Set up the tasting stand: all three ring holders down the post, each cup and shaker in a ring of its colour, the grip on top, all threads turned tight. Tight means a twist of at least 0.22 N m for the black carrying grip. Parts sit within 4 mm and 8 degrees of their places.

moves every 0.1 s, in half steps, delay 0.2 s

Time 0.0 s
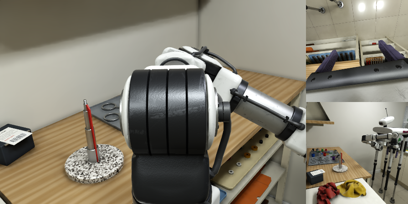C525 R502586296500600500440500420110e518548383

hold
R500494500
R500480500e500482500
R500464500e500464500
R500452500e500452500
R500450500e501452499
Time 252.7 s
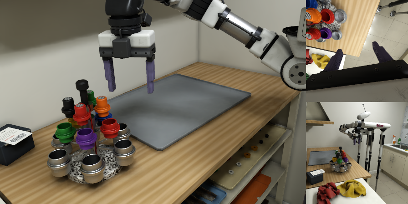C525 R485563398500600500597500475080e532524474

hold
hold
hold
hold
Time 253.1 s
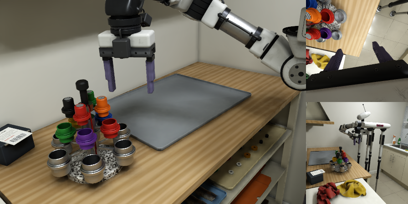C525 R485563398500600500597500475080e532524473

hold
hold
hold
hold
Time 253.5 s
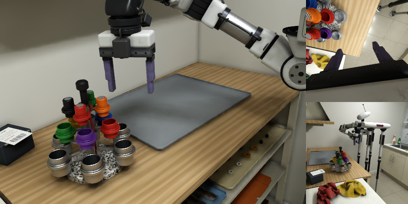C525 R485563398500600500597500475080e532524473

done
